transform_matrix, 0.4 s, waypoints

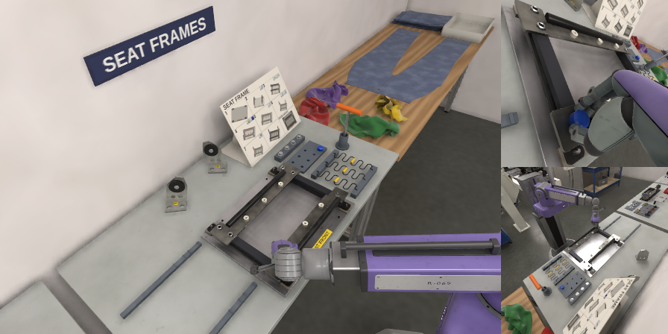R 575 179 74, 2 -2 -100, 63 -78 2, 18, tips 18 30 121, 25 63 123, 8 64 122, -8 29 64, -17 31 56. Base. Camera 271 643 999, 48 -56 -68, -79 -62 -4
matrix: 0.780 0.625 0.015 0.575 0.625 -0.780 -0.019 0.179 0.000 0.024 -1.000 0.074; gripper: 0.018; thumb: 0.018 0.030 0.121; index: 0.025 0.063 0.123; middle: 0.008 0.064 0.122; ring: -0.008 0.029 0.064; little: -0.017 0.031 0.056
base: 0.000 0.000 0.000

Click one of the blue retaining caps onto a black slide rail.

matrix: 0.781 0.625 0.010 0.576 0.625 -0.780 -0.019 0.180 -0.004 0.021 -1.000 0.077; gripper: 0.003; thumb: 0.020 0.063 0.104; index: 0.021 0.045 0.117; middle: 0.005 0.046 0.114; ring: -0.009 0.029 0.062; little: -0.016 0.031 0.057
